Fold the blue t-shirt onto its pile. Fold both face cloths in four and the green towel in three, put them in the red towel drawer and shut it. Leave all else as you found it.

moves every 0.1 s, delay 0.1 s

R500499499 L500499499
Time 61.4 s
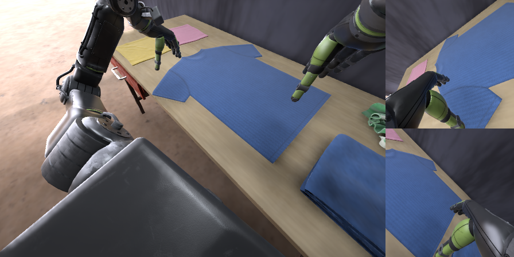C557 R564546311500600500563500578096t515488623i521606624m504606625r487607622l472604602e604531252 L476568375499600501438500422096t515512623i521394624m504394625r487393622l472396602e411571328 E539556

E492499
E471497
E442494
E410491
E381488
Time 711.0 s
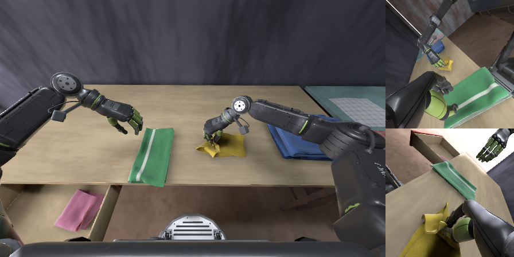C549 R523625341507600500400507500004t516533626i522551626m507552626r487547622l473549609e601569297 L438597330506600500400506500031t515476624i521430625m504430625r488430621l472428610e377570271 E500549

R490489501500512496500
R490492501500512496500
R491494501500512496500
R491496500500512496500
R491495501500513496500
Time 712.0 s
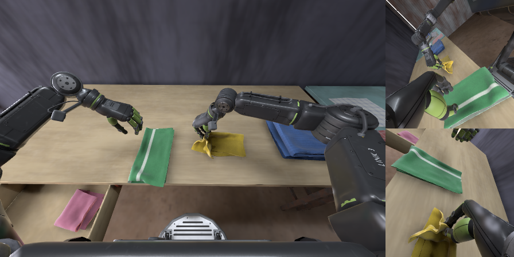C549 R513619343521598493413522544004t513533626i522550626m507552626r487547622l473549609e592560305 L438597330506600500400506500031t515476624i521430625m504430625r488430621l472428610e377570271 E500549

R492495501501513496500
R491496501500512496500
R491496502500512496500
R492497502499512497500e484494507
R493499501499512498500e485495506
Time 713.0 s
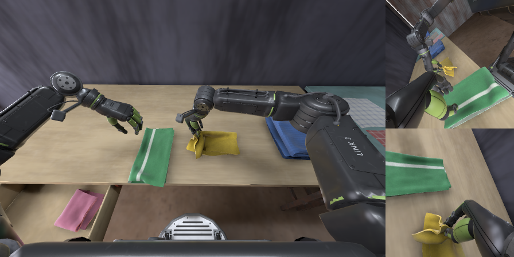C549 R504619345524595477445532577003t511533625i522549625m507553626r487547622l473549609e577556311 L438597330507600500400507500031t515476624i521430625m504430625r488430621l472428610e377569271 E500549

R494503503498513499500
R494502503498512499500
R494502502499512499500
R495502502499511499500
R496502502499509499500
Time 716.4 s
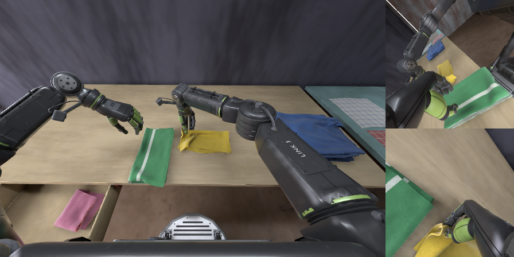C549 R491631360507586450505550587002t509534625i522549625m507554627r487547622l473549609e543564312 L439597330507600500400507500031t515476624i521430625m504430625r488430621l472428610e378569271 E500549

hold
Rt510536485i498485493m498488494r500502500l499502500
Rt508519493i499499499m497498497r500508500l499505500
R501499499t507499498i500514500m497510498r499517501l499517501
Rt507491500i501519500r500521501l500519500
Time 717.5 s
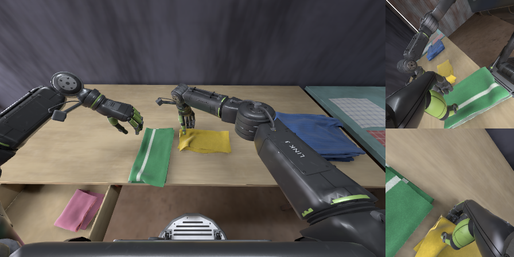C549 R491631360508586450505550587030t515524624i521569625m504569625r488569621l472571609e543565312 L439597330507600500400507500031t515476624i521430625m504430625r488430621l472428610e378569271 E500549

hold
R501496502
R501493506
R501490511
R502487513501499501500
R503482514502497502500
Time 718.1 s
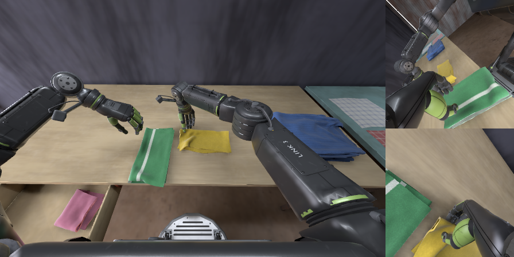C549 R491628365507586450504550587030t515524624i521569625m504569625r488569621l472571609e538563311 L439597330507600500400507500031t515476624i521430625m504430625r488430621l472428610e378569271 E500549

R504478513504496503500
R506475510506494505500
R509473506508492506500e530486507
R512476502508490506500e535486506
R513480499507489505500
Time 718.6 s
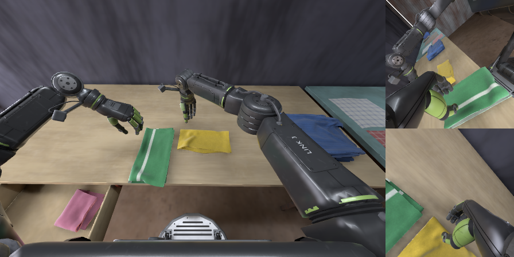C549 R493617371506591460491540591030t515524624i521569625m504569625r488569621l472571609e550556314 L439598330507600500400507500031t515476624i521430625m504430625r488430621l472428610e378570271 E500549

R515485497505488505500
R517487495505486505500
R519490494505486504500
R519491494505486504500
R519491495504486504500
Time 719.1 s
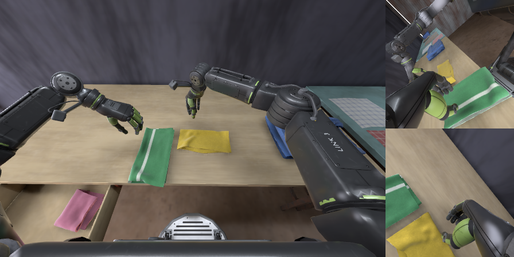C549 R502609370506596472465528589030t515524624i521569625m504569625r488569621l472571609e569555313 L439597330507600500400507500031t515476624i521430625m504430625r488430621l472428610e377569271 E500549

R519491494504486504500
R519491494504486504500
R519491494505486504500
R519491495505486504500
R519490495504486504500
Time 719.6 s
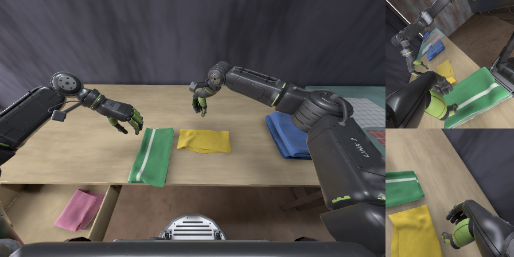C549 R513604367505599484438516577030t515524624i521569625m504569625r488569621l472571609e584556308 L438597330507600500400507500031t515476624i521430625m504430625r488430621l472428610e377569271 E500549

R519491494504486504500e521501491
R518491494505487505500e520501491
R517492495504488504500
R515493496503490503500
R511495497502492502500
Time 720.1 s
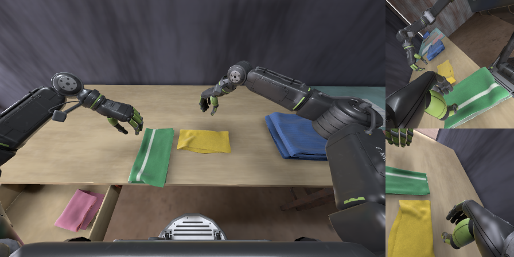C549 R521601366501600492422506562030t515524624i521569625m504569625r488569621l472571609e595558303 L438598330507600500400507500031t515476624i521430625m504430625r488430621l472428610e377569271 E500549

R507496497502494502500
R504498498
hold
hold
R500500499500499500500t500494500i500507500m500507500r500507500l500507500 L506500500t500506500i500494500m500494500r500494500l500494500
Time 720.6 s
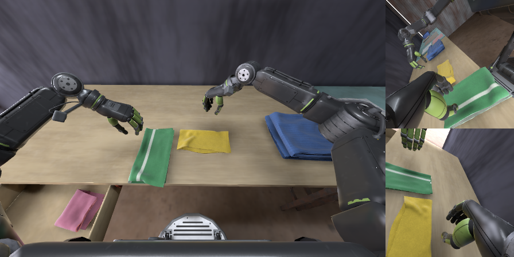C549 R523600365500600495418503557030t515524624i521569625m504569625r488569621l472571609e596559302 L438598330506600500400506500031t515476624i521430625m504430625r488430621l472428610e377569271 E500549

R500501498500498500500t500482500i500519500m500516501r500513501l500518500 L513501500t500518500i500482500m500484500r500483500l500483500
R500503498500496500500t500481500i500519500m500517501r500519500l501516500 L520502501500501501500t500519500i500482500m500483500r500483500l501485499
R499504499501495500500m500513500l501509499 L526503502m500487500r500487500
R499505499501494500500r500508499l500504499 L532505503501501501500l500496499
R498506498501493500500l500503499 L537506503501501501500
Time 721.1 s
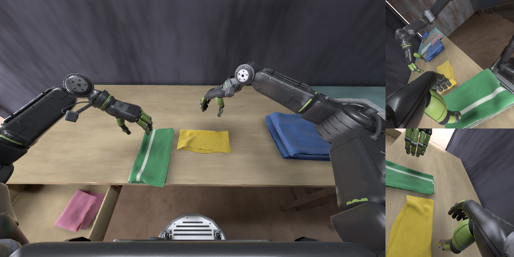C549 R523602365500600496414502551068t515505624i521589625m504588626r488589622l473589609e595560303 L448599331505600500400505501069t515495625i521411625m504411625r487411622l474414610e382572277 E500549

R497506498501492500500r500501500 L539506503500502502500i500499500
R497506498502492500500 L539505503
R498506499502492500500 L539506503501501501500
R498506498501492501500 L538506503501501501500
R498507498501492501500 L538506502500502501500
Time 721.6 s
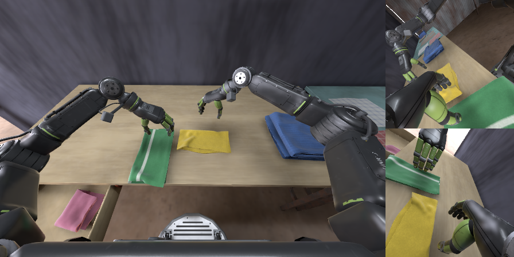C549 R521606365500600498407501537070t515504624i521589625m504589625r488590622l473592608e593563303 L470604334502600500400502504071t515497624i521410625m504410625r487410622l473409609e394576289 E500549

R498507498501492500500 L538506503500502501500e525502521
R497507498501493500500 L538507503501501501500
R497508498501493500500 L537509503501501501500
R497510497501493500500 L536511502500502501500
R496512496501494500500e494504503 L535514502
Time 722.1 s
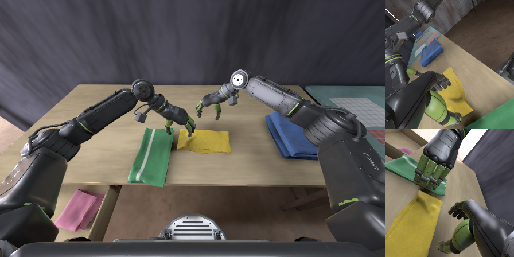C549 R519610364500600500403500524070t515504624i521589625m504589625r488590622l473592608e590567304 L489608336500600500400500507071t515497624i521410625m504410625r487410622l473409609e408578300 E500549

R496514496500494500500 L534516502501501500500
R496514496500494500500 L533517502501501499500
R496517496500494500500 L531519501500502499500
R496519496500494500500 L527521501
R497520496 L521521501501501500500
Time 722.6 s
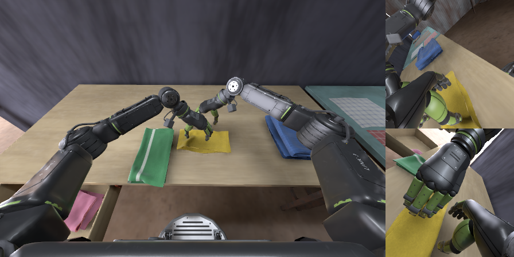C549 R517619363500600500401500513070t515504624i521589625m504589625r488590622l473592608e587571305 L507618338500600499401500510071t515497624i521410625m504410625r487410622l473409609e423583304 E500549

R498519497 L515520501
R499516498 L508517500
R499512498 L503513499
R499506498 L501506499
hold
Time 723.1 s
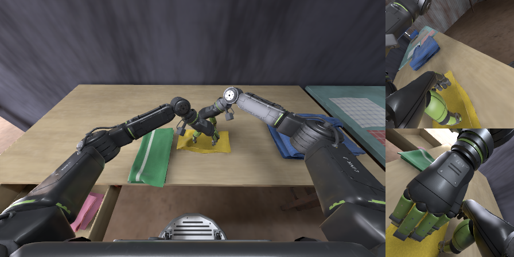C549 R517629362500600500401500511070t515504624i521589625m504589625r488590622l473592608e586575304 L513628339500600500401500511071t515497624i521410625m504410625r487410622l473409609e427587304 E500549

hold
L500499499
hold
R498498499 L499499499
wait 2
L499499499
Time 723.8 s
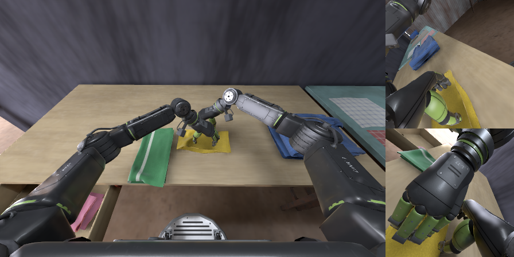C549 R516628362500600500401500511070t515504624i521589625m504589625r488590622l473592608e586575304 L513628339500600500401500511071t515497624i521410625m504410625r487410622l473409609e427587304 E500549

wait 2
R499505499 L500505499
R499511499 L500511499
R500514499 L499513499
R500512499501499500500 L499511499
R500507499 L500507499
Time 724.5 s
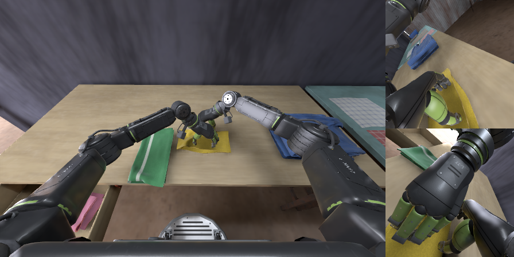C549 R516633362500600500401500511070t515504624i521589625m504589625r488590622l473592608e585578303 L512633339500600500401500511071t515497624i521410625m504410625r487410622l473409609e428589302 E500549

R500502499
hold
L499499499
Lt500499500
Rm501500500
hold
R500500499
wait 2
Rt500499500
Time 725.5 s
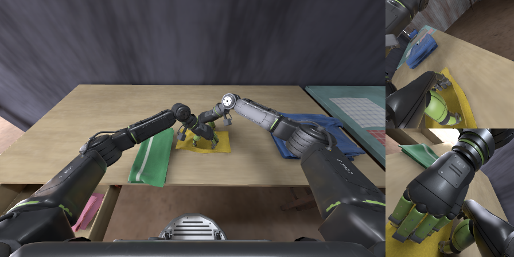C549 R516635362500600501401500510071t515504624i521590625m504590625r488590622l473592608e585578303 L512634339500600500401500511071t515496624i521410625m504410625r487410622l473409609e428590302 E500549

hold
R500501499i500500501 L500500499
R500502499 L500502499
R500503498 L500504499
R500504498 L499504499
R500504499m500500501 L499504499
R500504499 L499504499
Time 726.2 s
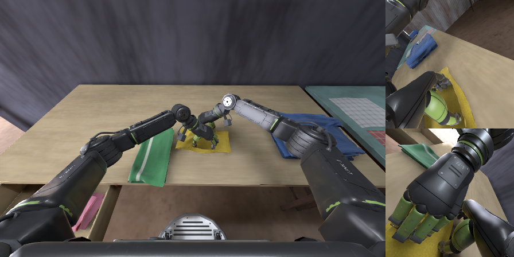C549 R516635362500600501401499510071t515504624i521589626m504590625r488590622l473592608e585579304 L513635340500600501401500511071t515497624i521410625m504410625r487410622l473409609e428590303 E500549

R500505499
Ri500501499 L499505499t501499500
hold
R500506499
Rt499500501
hold
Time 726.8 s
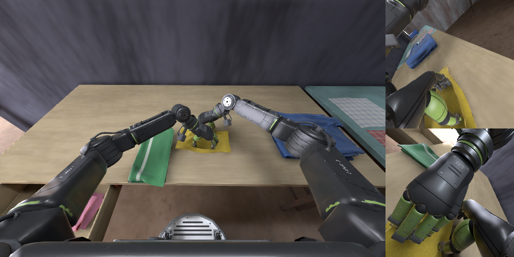C549 R516635363499600501401499510071t515503625i521589625m504589626r488590622l473592608e584579304 L513635340501600501401500511071t515497624i521410625m504410625r487410622l473409609e428590303 E500549

Rt499501500
Rt499499500i500499500r500496500l500497501
Rt500504500i500496501m500499500r500493500l500494501
Rt500514500i499491500m500495499l500494501 Lt500494500i500505500m500505500r500505500l500505501
R501505498t501526498i499485500m500492499 Ll500505501
Rt502534495i499480498m500489499r500497500l500498500 Lt500494500i500506500m500505500r500505500l500503500
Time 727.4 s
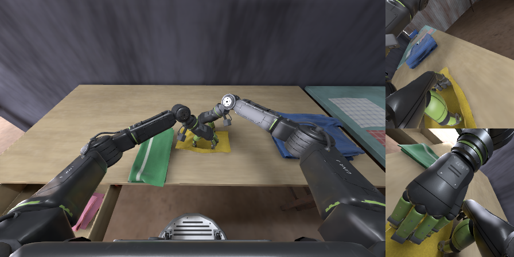C549 R516635363499600501401499510062t515509625i521586625m504587625r488584622l473585610e584579304 L513635340501600501401501511069t515496624i521412625m504412625r487412622l473414610e428590303 E500549

Rt502531492i500479497m500487499r500493500l500493500 Lt500494500i500506500m500505500r500505500
R501505499t502525492i500479496m500485499r500487500l500487500 Lt500494500m500505500r500505500l499497498
Rt501516494i500483497m500486499r500486500l500486499 Lt500494500i500506500m500505500r500505500l499494498
R501504499i499485497m500489499r500488500l500489499 Lt500493500i500505500m500504500r500505500l499492498
R501505499t501513495i499485496m500490499r500491500l500492500 Li500505500m500504500r500505500
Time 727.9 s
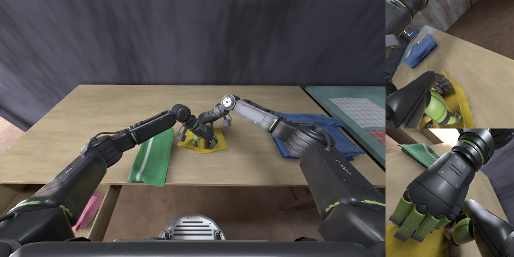C549 R516636362499600501401499510010t517540620i521564624m504566623r488568622l473569609e584579304 L513635340501600501401501511057t514491624i521419625m504419625r488421622l473415610e428590303 E500549

Rt501515494i499484496m501492499r500494500l500494500 Lt501494500i500505500m500504500r500505500
Rt501516493i500484495m501492499r500495500l500495500 Lt501494501m500504501r500505500
Rt501518493i500483495m501492499r500496500l500496500 Li500505501m500504501r500505500
Rt501519492i499482494m500492498r500496500l500497500 Lt501495500i500505500m500504500r500505500
R502506498i499482494m500491497l500497500 Lt501495500i500505500m500505500r500505500
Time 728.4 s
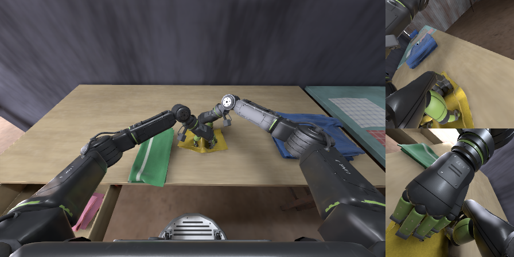C549 R516636363499600501401499510007t518540621i521562625m504563624r488560622l472561609e584579304 L513635340501600501401501511049t514488625i521423626m504424625r488428622l473410609e428590303 E500549

Rt501520491i499481494r500497500l500497500 Lt501495500i500506500m500505500r500505500
Rm501491498 Lt501495500m500504500r500505500
Rt501521490i499481493r500498500 Li500506500m500504500r500505500
R502506498t501522490i499480493m501490497r500498500l500499500 Lt501495500i500507500m500504501r500505500
Rl500498500 Lt501494500i500507500m500504501r500506500
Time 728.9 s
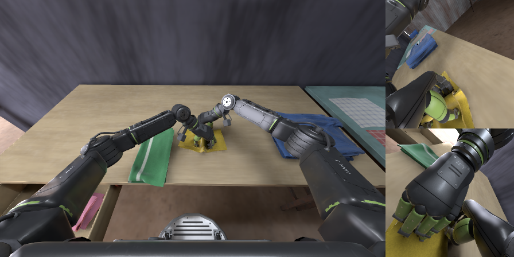C549 R516636363499600501401499510007t517540621i521562625m504561625r488556622l472558609e584579304 L513635340501600501401501511040t515485624i521429626m504430625r488435622l473410609e429590303 E500549

Rm500490497 Li500507499m500505500r500506500
Rt501524489i499479492m500489496r500499500l500498500 L499505499t500494500i500508499m500506500r500506500
R502506498r500499500 Lt500494500m500505500r500506500
Rr500498500 Lt500494500i500505500m500505500r500506500
Lt500493500i500505500m500505500r500506499
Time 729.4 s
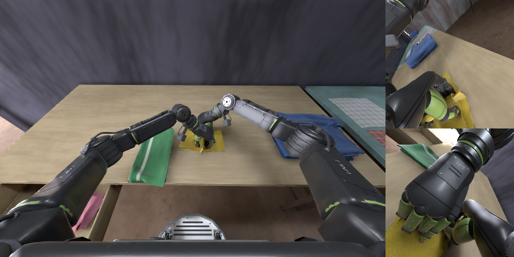C549 R516635363499600501401499510006t517540622i521561626m503560625r488554622l472555609e584579304 L513635340501600501401500511026t514480625i521439625m504439625r488445622l472410609e429590303 E500549

Ri499479492 Lt501493499i500505500m500505500r500506499
Rm501489496 Lt501492499i500506499m500505500r500506500
R502505498 Li500506499m500505500
Rt502525488l500499500 L499504498t500494500i500506500m500505500
R503506498i499478492 Lt500499500m500505500
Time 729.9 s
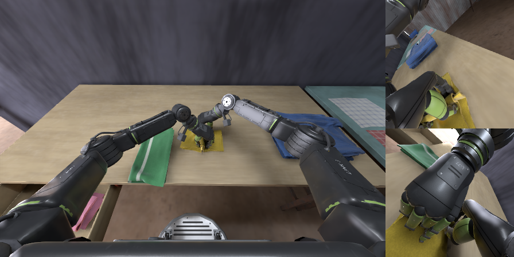C549 R516635363499600501401499510006t518539622i521561626m504560625r488553622l472555609e584579304 L513635340501600501401500511016t515476625i521444625m504445625r488452622l472410609e429590303 E500549

L498505499i500506500m501505500
R502506498m501489496r500499500 Li500507499m501506500
R502506498499500499500t501526488m500488496l501499500 L498505499t501490499i500505499m500502499
Lt502477494i499510496m500505497
Rt501527487i497478491r500499500 Lt504464488i498516493m501508495l500501500
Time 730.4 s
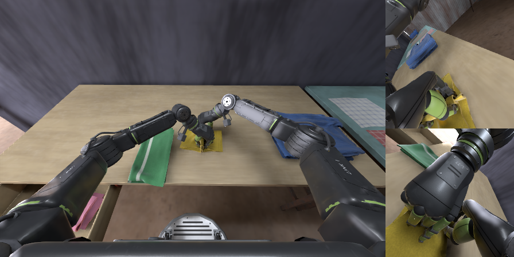C549 R516635363499600501401499511005t518539622i523560626m503559626r488552622l473554609e584579304 L513635340501600501401500511009t514474625i521450626m504449625r488453622l472410609e429590303 E500549

Rt501528487m501488495l500499500 Lt505462485i498519491m501510495
Rr500499500 Ll500502500
Ri498477491 Lt504464485m501511495l500502501
Rr500499500l500499500 Li497519491m501511495l500503501
R501505499 Lm500512495l500502500
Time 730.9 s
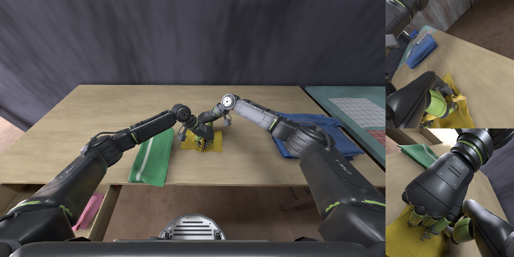C549 R516635363499600501401499510005t518539623i522560627m503559626r488551622l473553609e584579304 L513635340501600501401500511005t515470624i521451625m506450625r488452622l472413610e429590303 E500549

L499506498l500499500
Rt501529486m501488495 Lt505464485l500499500
L498505499t505463484i498520490
Rr500499500 Ll501500500
Ri498476490l500499500 Lm503511495
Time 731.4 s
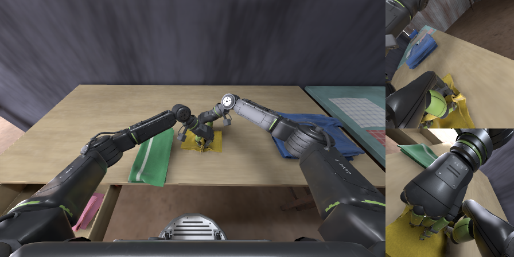C549 R516635363499600500401499511005t518539623i522560627m503559626r488550622l472552609e584579304 L513635340501600501401500511004t514471624i521451625m502451625r488452622l472413610e429590303 E500549

Ll500499500
Ll500499500
L498505499
Rm502489495
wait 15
R502502499 L498501499
R502498499 L499497499
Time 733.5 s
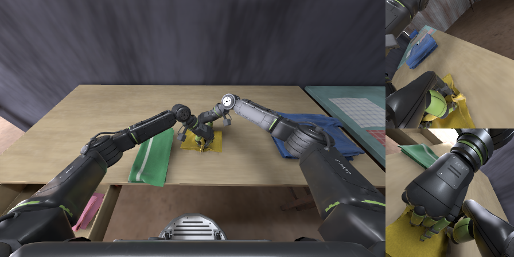C549 R516635363499600500401499510005t516539623i516560626m503558626r488549622l472551609e584579304 L513635340501600501401500511004t514471625i521451625m503451626r488452622l472411609e428590303 E500549

R502493499500500499500 L499492499499499501500
R502487499 L500485498
R503481499500500498500m501489495 L502480498499499499500
R504478499500499496500 L504477498499498497500r500501499
R504478500500497494500 L506477498499497494500
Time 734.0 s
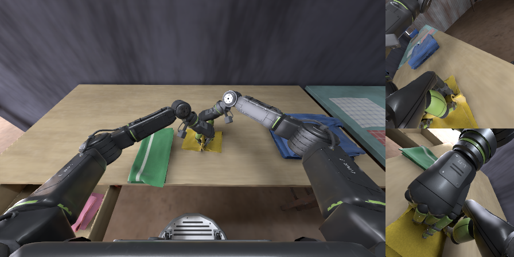C549 R517629362502600500401502510004t516539623i516560626m503556625r488549622l472551609e586575304 L513628339501600499400501509004t514471625i521451625m503451626r487452622l472411609e428587303 E500549

R505479500500495492500 L508478498499495492500
R506480500500494491500 L511480498499494491500
R508481500500495490500t503530485 L512481498500495491500
R511482500500497489500 L514482498500497490500
R514483500500498488500 L515484499500498488500l500501500
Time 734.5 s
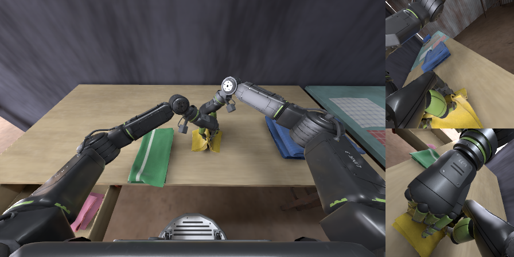C549 R523618362520598500402520501004t517538623i516559626m503556625r488549622l472551609e583566307 L521616339518598499402518500004t513470624i521451625m503451627r487452622l472411609e427589303 E500549

R516484499500499488500 L517485499500499488500
R516486499500500488500r500499500e497483503 L517486498500500488500
R515488500500500490500t503531485e497483503 L515488498500500489500l500501500
R513489500500500491500e497487502 L512489499500499491500
R509492499500500493500 L510492498500500494500l500501500
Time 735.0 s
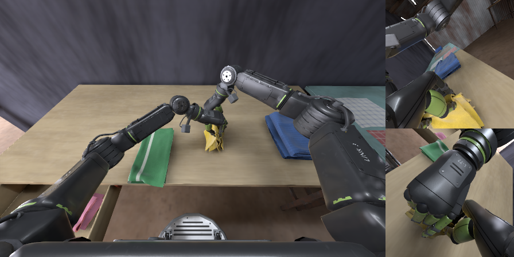C549 R531611362537593500407537500004t517537624i516559626m503555625r488548622l472551609e583558309 L529610339537593499407537500004t513470624i521451625m503450627r487451622l472413609e430593301 E500549

R506493499500500495500l500499500 L507494498500500495500l500501500
hold
Ri503477491 L500498499l500501500
R500499499501500499500
Ll500501500
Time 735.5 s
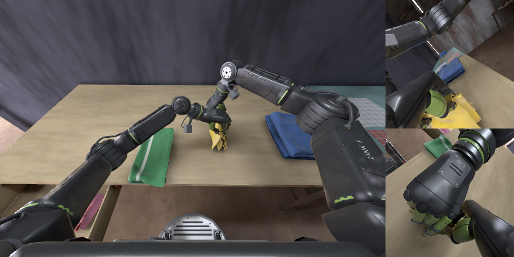C549 R533609362543590500410543500004t520537624i524558627m503554625r488548622l472550609e582556309 L532608339542591499409542500004t513469624i521451625m503450627r487452622l472415609e431594301 E500549

Rt499532484i496477490m501491496
Rm501491496 Ll500501500
hold
Ll500501500
Ri498476490 L499499498
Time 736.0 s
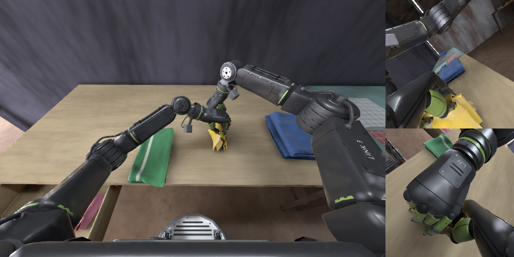C549 R533609362543590500410543500003t519538624i521558627m503552624r488548622l472550609e583556309 L532608339542591499409542500004t513469624i521451625m503450627r487452622l472416610e431594301 E500549

hold
Rt500532484r500499500 Ll500501500
Rl500499500
Rt499533484
hold
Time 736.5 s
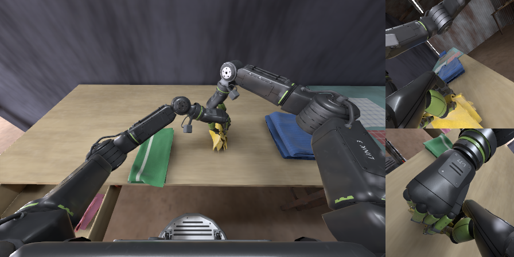C549 R533609362543590500410543500003t521537624i524558627m503552625r488547622l472549609e583556309 L532608339542591499409542500004t513469624i521451625m503450627r487452622l472418610e431594301 E500549

hold
hold
Ri496476490
hold
hold
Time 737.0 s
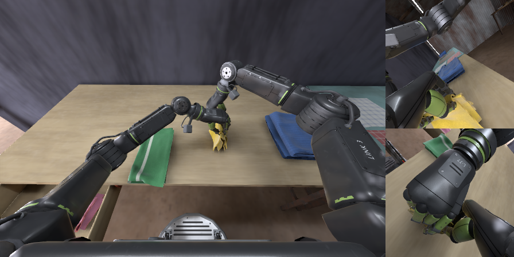C549 R533609362543590500410543500003t520538624i521558627m503552625r488547622l472549609e583556309 L532608339542591499409542500004t513469624i521451625m503450627r487452622l472418610e431594301 E500549

Ri499475489m501492496
hold
hold
hold
hold
R502498499500500498500 L502498499500500498500
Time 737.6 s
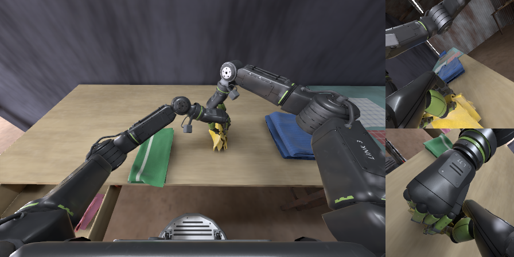C549 R534609362543590500410543500003t520538624i521558627m503552624r488547622l472549609e583556309 L532608339542591499409542500004t513469624i521451625m503450627r487452622l472418610e431594301 E500549

R506497499500500496500 L505497499500500496500
R509496499500500495500 L509496499500500494500
R512495499500500493500 L513495499500500493500
R515494499500500491500 L515494499501500491500
R517493499500500490500 L517493499501499489500
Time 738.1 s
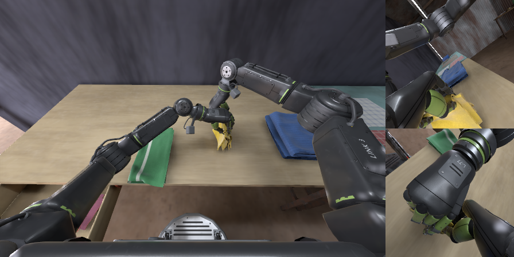C549 R540607362553585500415553500003t520537624i521558627m503552624r488547622l472549609e582554309 L538606339552585499415552500003t513469624i521451625m503450627r487452622l472418610e435597299 E500549

R516493499500500489500 L517494498500499489500
R515494500500500489500 L515495499500500489500
R509499499500500491500 L509499499500500490500
R502502499500500493500 L503503499501499493500e503509493
R493506499500500495500 L495507499501499495500
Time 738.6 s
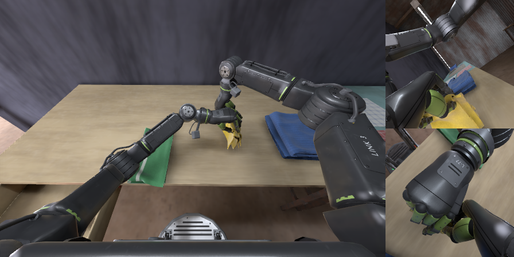C549 R546606362566575499425566500003t520537624i521558627m503551624r488547622l472549609e580552309 L545605339566575500425566500003t513469624i521450625m503450627r487452622l472418610e440603295 E500549

R487510499500500497500 L488510499500500497500
R484513499500499498500 L483512498
R483513499500499498500 L482512499500500498500
R482512498501500499500 L482512499500500499500
R481511498 L481512499500500501500
